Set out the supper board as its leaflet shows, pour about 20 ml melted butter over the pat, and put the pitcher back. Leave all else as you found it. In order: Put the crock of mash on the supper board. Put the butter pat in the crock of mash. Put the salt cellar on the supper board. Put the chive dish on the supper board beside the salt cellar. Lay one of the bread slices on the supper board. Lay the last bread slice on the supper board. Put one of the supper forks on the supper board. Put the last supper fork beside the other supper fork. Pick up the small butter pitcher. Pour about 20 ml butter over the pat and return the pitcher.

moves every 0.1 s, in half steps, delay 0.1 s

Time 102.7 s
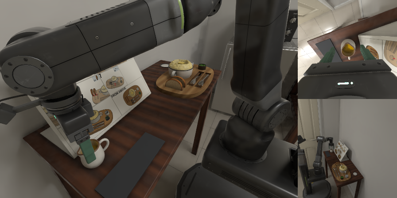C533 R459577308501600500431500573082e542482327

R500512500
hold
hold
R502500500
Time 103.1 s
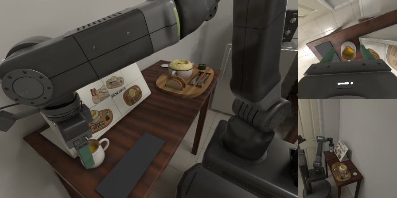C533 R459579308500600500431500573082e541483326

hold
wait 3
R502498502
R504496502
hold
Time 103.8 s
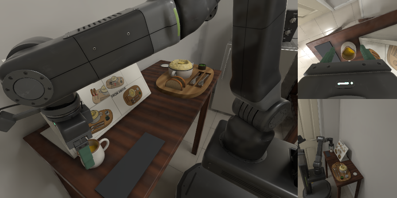C533 R459579308500600500431500573082e541483326

R504498502
hold
hold
R502498500500500502497
R502498500498500504500
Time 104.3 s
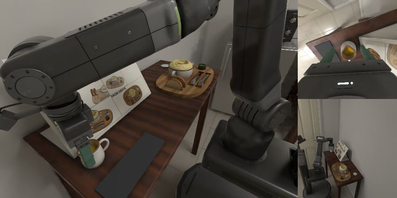C533 R459579308500600500431500573082e542482327

R504494502493500507500
R503492504486498514500
R507486509477498523493
R509482511470498530500
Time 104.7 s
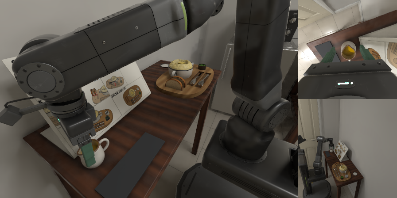C533 R459578308492599493431500572072e548479331

R509480511467496534500
R507482509470496532500
R507488507475498525500
R505500505482498518500
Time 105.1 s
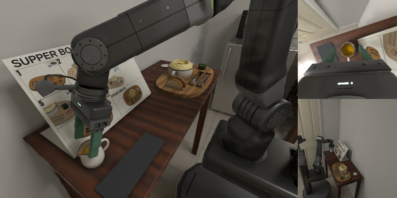C533 R461575310473592473429500571072e557474337

R504518502491498511500
R504534502
R502544502
R502550500
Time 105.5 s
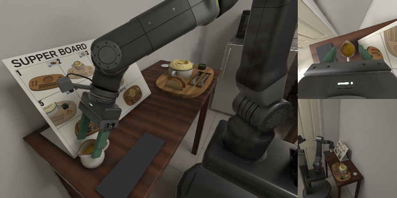C533 R461579311465587465428500570072e558473339

R502544500
R502534500
R502520502
R502510502500500500474
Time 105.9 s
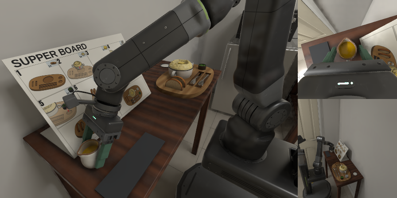C533 R461588311465587465428500570072e552476337

hold
R502502500
hold
hold
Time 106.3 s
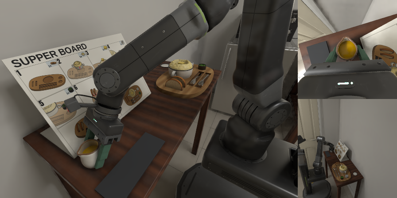C533 R461589311465587465428500570059e551476337

hold
hold
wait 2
R502498500
R502492502
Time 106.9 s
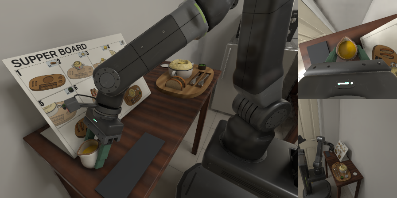C533 R461590311465587465428500570059e551476337

R503484504
R506474513500504502500
R511470524500508502500
R519470545498512500500
